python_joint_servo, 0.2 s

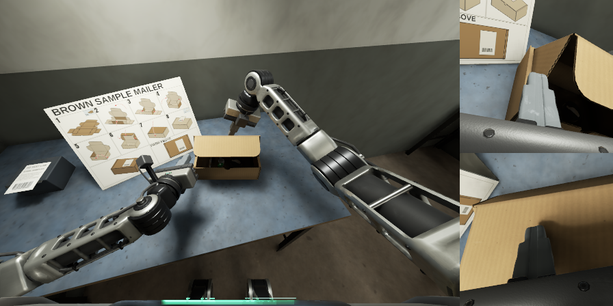R joints 56 4 -39 67 50 -94 39, 554 -7 138, 9 35 -93, 1 -94 -35, 0. L joints 11 44 -56 132 -33 -65 89, 428 137 141, 95 -10 -31, -1 -96 28, 0. Torso joints 448. Base. Head 0 49. Camera 118 0 518, 66 0 -75, 0 -100 0
right.servo_j([0.980, 0.074, -0.687, 1.166, 0.869, -1.638, 0.680])
right.gripper.move(0.000)
left.servo_j([0.194, 0.767, -0.971, 2.306, -0.571, -1.128, 1.551])
left.gripper.move(0.000)
torso.move(0.448)
base.move(0.000, 0.000, 0.000)
head.move(-0.001, 0.849)

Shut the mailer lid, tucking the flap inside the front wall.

right.servo_j([0.976, 0.074, -0.688, 1.165, 0.870, -1.640, 0.681])
left.servo_j([0.226, 0.875, -0.893, 2.367, -0.301, -1.063, 1.581])
head.move(0.001, 0.849)
